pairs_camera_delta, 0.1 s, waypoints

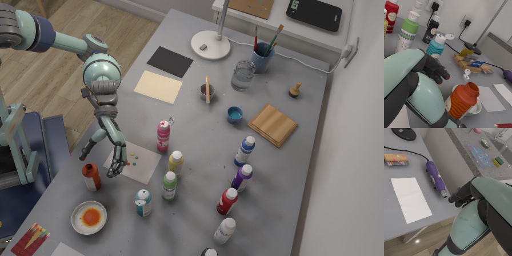R -536 210 612, -11 54 84, 35 81 -47, 96, tips 15 -12 123, 21 106 124, 4 106 125, -13 107 122. L -262 101 925, -47 88 -8, -87 -45 21, 80, tips 15 1 125, 21 -94 126, 4 -94 126, -13 -95 121. Camera 1722, 11 -54 -83

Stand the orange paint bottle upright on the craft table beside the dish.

R: position x=+1 y=+0 z=+0 rotation rx=+0.0 ry=+0.0 rz=+0.0 | L: position x=+17 y=-37 z=-2 rotation rx=+0.4 ry=+0.4 rz=+0.0 grip=+1 thumb thumb_x=+0 thumb_y=+0 thumb_z=+0 index index_x=+0 index_y=+0 index_z=+0 middle middle_x=+0 middle_y=+0 middle_z=+0 ring ring_x=+0 ring_y=+0 ring_z=+0
